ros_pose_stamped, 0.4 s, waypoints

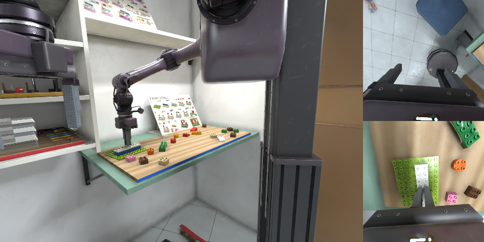R 511 -189 68, 0 0 -100, -89 45 0, 6. L 348 351 259, 0 0 -100, 0 -100 0, 110. Base. Camera 100 560 308, 19 -97 -17, -98 -19 -4
right_pose: {position: {x: 0.5114, y: -0.1890, z: 0.0683}, orientation: {x: -0.524, y: 0.852, z: 0.000, w: 0.000}}
right_gripper: {position: 0.0058}
left_pose: {position: {x: 0.3484, y: 0.3512, z: 0.2593}, orientation: {x: 1.000, y: 0.000, z: -0.001, w: 0.001}}
left_gripper: {position: 0.1100}
base: {forward: 0.0000, left: 0.0000, turn_left: 0.000}

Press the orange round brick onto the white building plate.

right_pose: {position: {x: 0.4519, y: -0.1895, z: 0.0806}, orientation: {x: -0.555, y: 0.832, z: 0.000, w: -0.001}}
right_gripper: {position: 0.0455}
left_pose: {position: {x: 0.3476, y: 0.3512, z: 0.2590}, orientation: {x: 1.000, y: 0.000, z: -0.001, w: 0.001}}
base: {forward: -0.0002, left: 0.0000, turn_left: 0.000}
